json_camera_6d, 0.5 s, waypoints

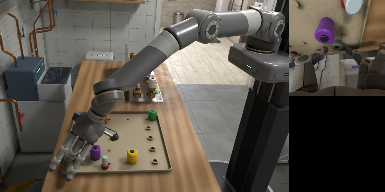R -243 195 951, -48 73 48, -20 44 -88, 54, tips 0 -40 176, 30 124 157, 0 37 178, -30 125 157. Base. Camera 677, 6 -88 -47
{"arm": {"position": [-0.243, 0.195, 0.951], "rotation": [0.852, 0.518, 0.068, -0.196, 0.438, -0.877], "gripper": 0.054, "thumb": [0.000, -0.040, 0.176], "index": [0.030, 0.124, 0.157], "middle": [0.000, 0.037, 0.178], "ring": [-0.030, 0.125, 0.157]}, "base": [0.000, 0.000, 0.000]}

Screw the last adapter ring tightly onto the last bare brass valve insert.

{"arm": {"position": [-0.244, 0.209, 0.958], "rotation": [0.852, 0.519, 0.069, -0.196, 0.439, -0.877], "gripper": 0.034, "thumb": [0.000, -0.029, 0.176], "index": [0.030, 0.124, 0.157], "middle": [0.000, 0.026, 0.178], "ring": [-0.030, 0.125, 0.157]}, "base": [0.000, 0.000, 0.000]}
